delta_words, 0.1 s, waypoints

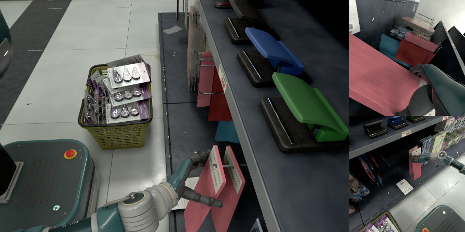R 105 581 353, 95 29 9, -10 2 99, 96, tips 18 -11 123, 21 108 122, 3 102 124, -13 104 121, -30 105 102. Camera 963, 1 70 71, 100 -1 0

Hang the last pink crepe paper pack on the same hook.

R right 9 up 1 tipright 3 close 11t499505500i500498501m501498500r500498501l500499501
